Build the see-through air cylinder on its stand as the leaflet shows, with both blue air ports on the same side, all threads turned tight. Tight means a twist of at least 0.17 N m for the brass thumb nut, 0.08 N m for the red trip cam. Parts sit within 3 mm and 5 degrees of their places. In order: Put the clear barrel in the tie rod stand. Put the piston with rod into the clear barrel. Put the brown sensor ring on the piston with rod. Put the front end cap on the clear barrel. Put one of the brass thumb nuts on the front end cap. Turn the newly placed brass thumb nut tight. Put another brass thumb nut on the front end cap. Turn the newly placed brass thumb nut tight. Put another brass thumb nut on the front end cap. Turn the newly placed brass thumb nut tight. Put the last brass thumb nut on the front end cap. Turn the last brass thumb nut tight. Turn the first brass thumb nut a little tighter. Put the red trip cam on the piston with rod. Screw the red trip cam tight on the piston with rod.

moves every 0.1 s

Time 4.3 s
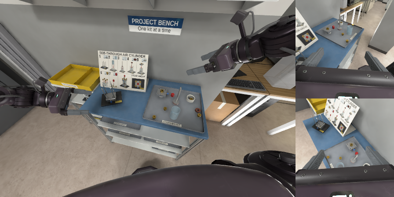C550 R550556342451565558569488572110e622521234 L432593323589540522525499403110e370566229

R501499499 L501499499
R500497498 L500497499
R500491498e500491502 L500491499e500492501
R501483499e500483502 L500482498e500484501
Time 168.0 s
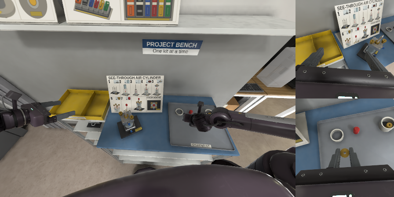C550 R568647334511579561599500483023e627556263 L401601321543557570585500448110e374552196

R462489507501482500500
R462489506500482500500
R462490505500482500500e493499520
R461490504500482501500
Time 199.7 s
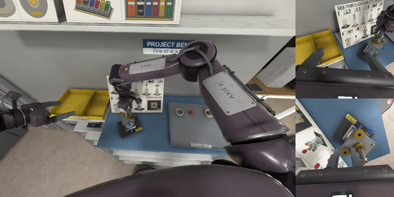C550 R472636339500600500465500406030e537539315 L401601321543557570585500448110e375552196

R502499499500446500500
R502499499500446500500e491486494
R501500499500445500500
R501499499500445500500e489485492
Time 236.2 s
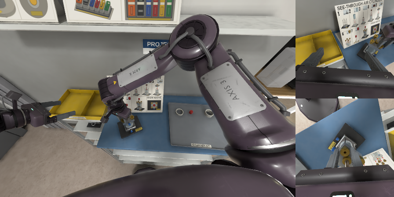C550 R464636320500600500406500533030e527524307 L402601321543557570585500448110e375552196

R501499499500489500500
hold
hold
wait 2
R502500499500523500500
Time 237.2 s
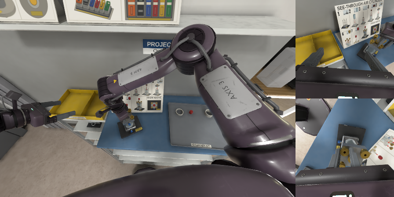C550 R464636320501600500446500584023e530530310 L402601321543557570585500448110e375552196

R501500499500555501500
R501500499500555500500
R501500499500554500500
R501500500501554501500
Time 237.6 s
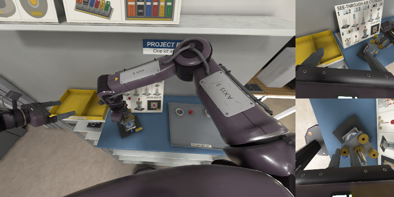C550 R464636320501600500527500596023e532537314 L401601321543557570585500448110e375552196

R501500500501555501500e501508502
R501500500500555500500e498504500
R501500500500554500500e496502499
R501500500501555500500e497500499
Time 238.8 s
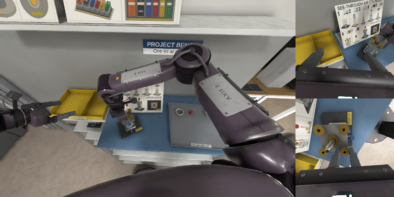C550 R464636320500600500535500406023e533540315 L402601321543557570585500448110e375552196

R502500500500554500500e497500499
R502500500500554500500e498503500
R502500500500555500500e498503500
R502500499501555500500e498504500
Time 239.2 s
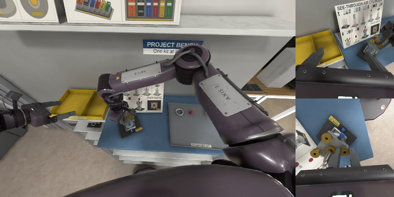C550 R464636320500600500454500411023e534541315 L402601321543557570585500448110e375552196

R502500499501551500510e497501499
R502500499500531500507
R502500499500511500500
hold
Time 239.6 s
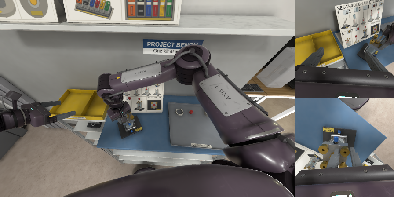C550 R464636320500600500417500444033e534541315 L402601321543557570585500448110e375552196

R501499499500496500500
R501499499500476500500
R501499499500456500500e492487495
R501499498500447500500
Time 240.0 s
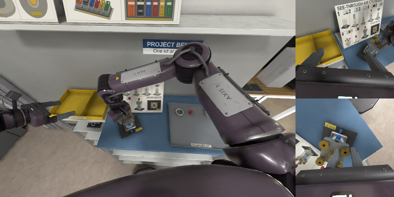C550 R464636320500600500442500419030e533538314 L402601321543557570585500448110e375552196

R501499498500445500500
R502500499500445500500e492484493
R502499500500445500500
R501499499500445500500
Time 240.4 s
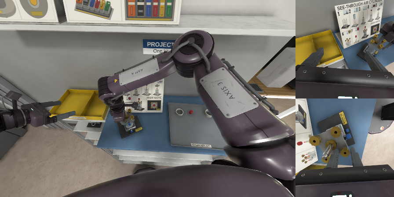C550 R464636320500600500522500402030e530531311 L402601321543557570585500448110e375552196

R501500499499446500500e490484490
R502499499499446500500
R502498499500445500500e495493495
R501499499500445501500e498501500
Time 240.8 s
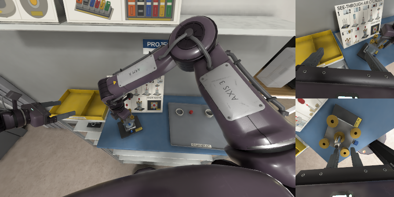C550 R464636320501600500587499451030e527525308 L402601321543557570585500448110e375552196

R501500499500446500500e499502500
R502500499500446500500e499504501
R501499499500445500500e499503501
R501499499500445500500e499501500
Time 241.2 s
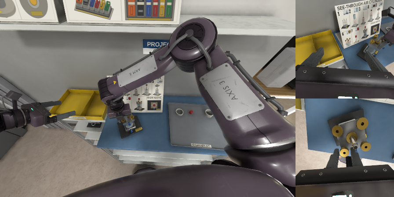C550 R464636320500600500595500531030e528526308 L402601321543557570585500448110e375552196

R501500499500446500500e498501499
R501499499500446500500e497501499
R502499499500445500500e498500499
R502499499499445500500e498500499
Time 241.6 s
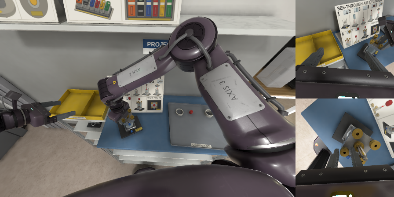C550 R464636320500600500540499592030e528525308 L402601321543557570585500448110e375552196

R501499499499445500500e498502500
R501499499500445500500e498502500
R502500499500446500500e499501500
R501499499500446500500e497500499
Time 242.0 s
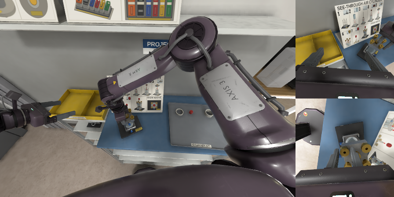C550 R464636320500600500459500591030e528525308 L402601321543557570585500448110e375552196

R501499499500445500470e499501500
R501500499499445500500
R502500499499449500500
R502499500500469500500
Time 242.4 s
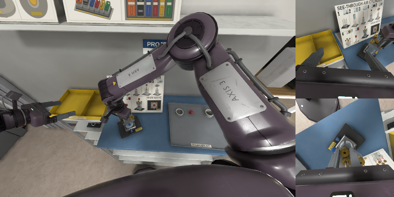C550 R464636320500600500406500533024e526523306 L402601321543557570585500448110e375552196

R502499499500489500500
hold
hold
hold
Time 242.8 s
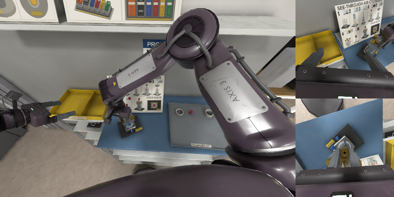C550 R464636320500600500403500523023e526522305 L402601321543557570585500448110e375552196

hold
R502499499501524500500
R502499499501547500500
R501499499500554500500
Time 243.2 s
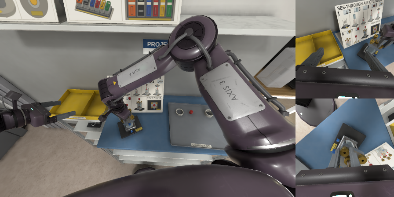C550 R464636320501600500423500564023e527525308 L402601321543557570585500448110e375552196

R501499499500555501500
R501499499500555501500
R501499499500554500500
R501499499500554500500
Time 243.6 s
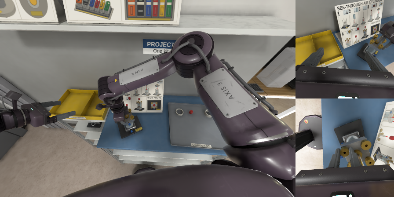C550 R464636320501600500496500600023e531533312 L402601321543557570585500448110e375552196

R501499500501555500500
R501499500501555500500
R501499500501555501500
R501499500501555501500e501508502
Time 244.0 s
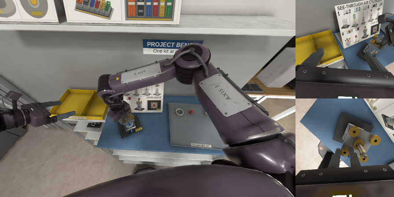C550 R464636320500600500572500570023e533540315 L402601321543557570585500448110e375552196

R501499500500554500500e498503500
R501499500500554500500e497500499
R501499500501555500500e498500499
R501499500501555500500e498499499
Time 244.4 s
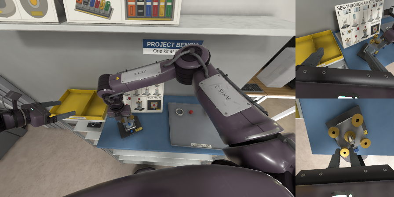C550 R464636320500600500600500494023e533541315 L401601321543557570585500448110e375552196

R502499500501554500500e498498499
R502499500501554500500e499501500
R502499500500555500500e497500499
R502499500500555500500e497500499
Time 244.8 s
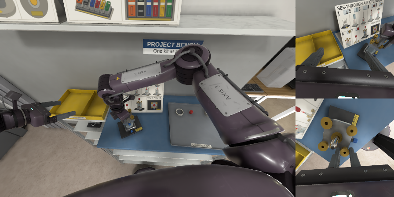C550 R464636320500600500562500422023e534541315 L402601321543557570585500448110e375552196

R502499500501555500500e497500499
R502499500501555500500e497500499
R502499500500554500500e497500499
R502499500500554500500e497500499
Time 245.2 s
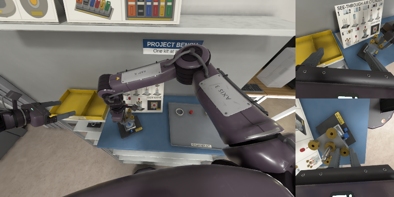C550 R464636320500600500484500401023e534541315 L402601321543557570585500448110e375552196

R502499500500555500500e497500499
R502499499500555500500e497500499
R502499499500551500510
R502499499500531500507
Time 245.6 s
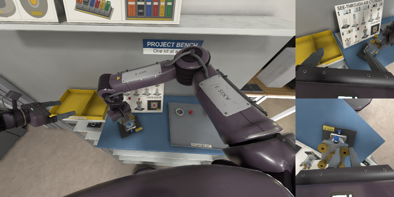C550 R464636320500600500420500440023e534542315 L402601321543557570585500448110e375552196

R502499499500511500500
hold
hold
hold
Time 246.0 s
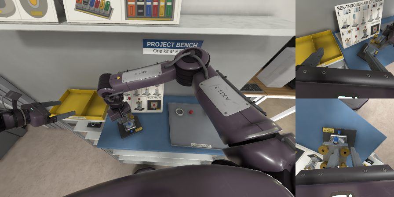C550 R464636320500600500417500444030e534543315 L402601321543557570585500448110e375552196

R501500499500495500500
R501500499500476500500e494492497
R501499499500456500500
R501498498500447500500
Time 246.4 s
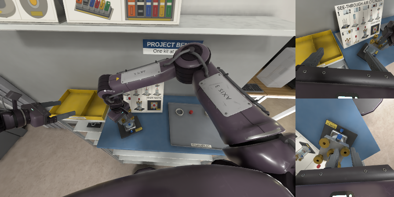C550 R464637320500600500451500413030e533540314 L402601321543557570585500448110e375552196

R501499498500446500500e493484494
R502499499500446500500
R502499500500445500500e491483492
R501499499500445500500
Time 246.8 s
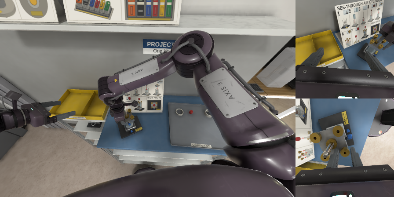C550 R464636320501600500532500405030e530532312 L402601321543557570585500448110e375552196

R501499499500446500500
R502499499500446500500e490484490
R502499499500445500500e495490494
R501499499500445501500e497498498
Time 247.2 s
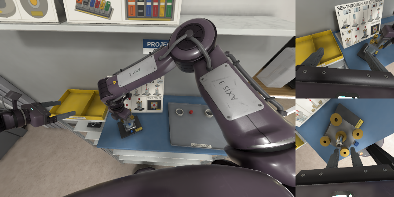C550 R464636320500600500592500460030e528526308 L402601321543557570585500448110e375552196

R501500499499446500500e498500499
R502499500500446500500e497500499
R502499499500445500500e498502500
R501499499500445500500e499502500
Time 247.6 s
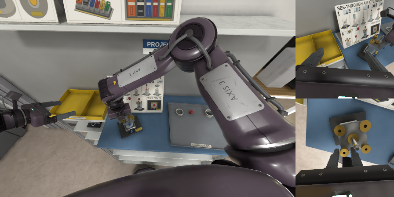C550 R464636320501600500591499541030e528526308 L402601321543557570585500448110e375552196

R501499499500446500500e498501499
R501499499500446500500e497500499
R501500499499445500500e498501500
R501500499499445500500e498502500
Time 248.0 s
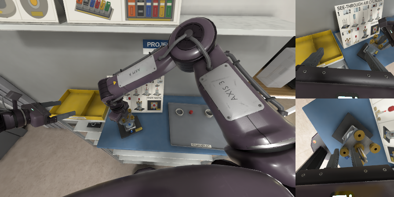C550 R464637320500600500531500595030e527526308 L402601321543557570585500448110e375552196

R502499499500445500500e498500499
R502499499500445500500e497499498
R501499499500446500500e499502500
R501499499500446500500e500505502
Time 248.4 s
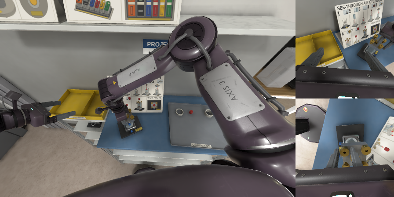C550 R464636320500600500450500587030e527525308 L402601321543557570585500448110e375552196

R502499499500445500470e499501500
R501499499499445500500e498500499
R501499499499449500500
R501499499500469500500
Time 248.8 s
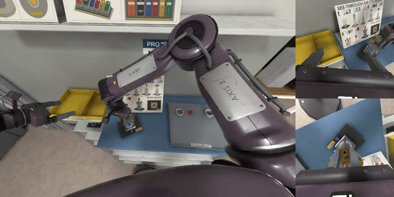C550 R464636320500600500404500528023e527524307 L402601321543557570585500448110e375552196

R502499499501489500500
hold
hold
hold
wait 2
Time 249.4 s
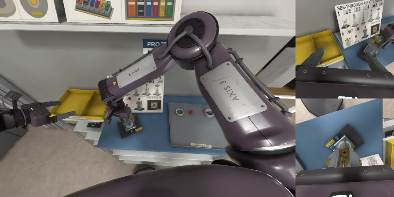C550 R464636320500600500403500524023e527523306 L402601321543557570585500448110e375552196

R502499499500523500500
R501499499500547500500
R501499499500554501500
R501499499500554501500
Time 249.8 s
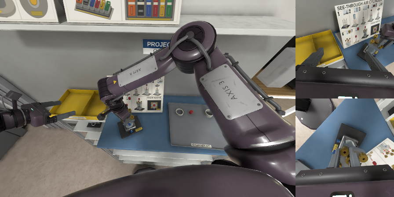C550 R464636320500600500430500571023e529528310 L402601321543557570585500448110e375552196

R501499499500555500500
R501499499500555500500
R501499499500555501500
R501499500501554501500
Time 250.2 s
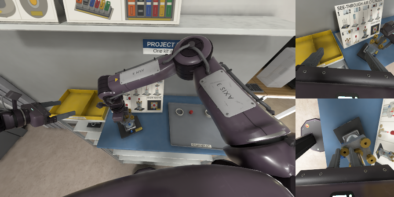C550 R464636320500600500506500600023e532536313 L402601321543557570585500448110e375552196

R501499500501554500500
R501499500500555500500e498508501
R501499500501555500500e498503500
R501499500501555500500e499502500
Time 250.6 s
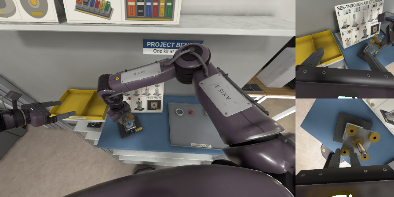C550 R464636320500600500578500562023e533541315 L401601321543557570585500448110e375552196

R501499500501555500500e498499499
R501499500501554500500e497500499
R501499500501554500500e497499499
R502499500500555500500e497500499
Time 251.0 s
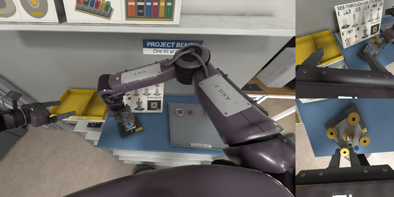C550 R464637320500600500599500484023e533541315 L402601321543557570585500448110e375552196

R502499500500555500500e498499499
R502499500501555500500e497500499
R502499500501554500500e497500499
R502499500501554500500e497500499
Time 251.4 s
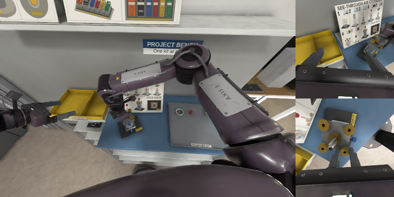C550 R464636320500600500554500416023e534540315 L402601321543557570585500448110e375552196

R502499500501555500500e497500499
R502499500500556500500e497500499
R501499500500556500500e497500499
R501499500501555500500e499502500
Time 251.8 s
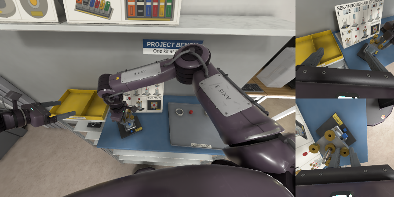C550 R464636320500600499474500403023e533540315 L402601321543557570585500448110e375552196

R501499500501555500500e499502500
R502499500500552500500e499502500
R502499499500532500500
R502499499
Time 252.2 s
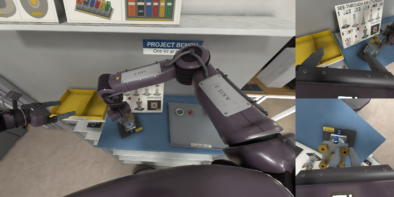C550 R464636320500600500419500442024e534541315 L402601321543557570585500448110e375552196

hold
R502499499500501500500
hold
R502499499500501500510
R502499499501501500507
hold
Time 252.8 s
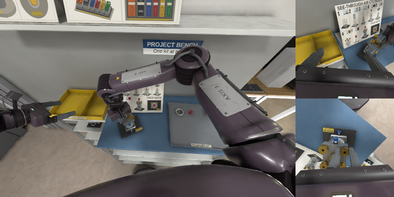C550 R464636320500600500418500443023e534541315 L402601321543557570585500448110e375552196

R502499500500500500500
hold
R501499499
R501500498500497500500
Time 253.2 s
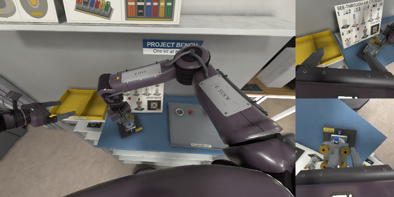C550 R464636320500600500418500443030e534541315 L402601321543557570585500448110e375552196

R501500498500478500500
R501499499500458500500e495488496
R501499499500449500500
R501499499500447500500e493484494
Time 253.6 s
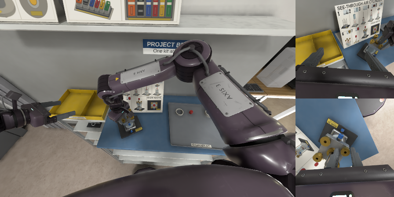C550 R464636320500600500458500409030e532537313 L402601321543557570585500448110e375552196

R501499499500447500500
R502499499500448500500
R502499499499448500500e492484492
R501499499500448500500
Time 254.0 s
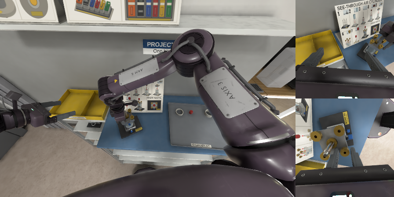C550 R464636320500600500536500407030e530530311 L402601321543557570585500448110e375552196

R501499499500448500500
R501499499500447500500e494492494
R502499499500447500500e497499498
R502500499500448500500e498500499
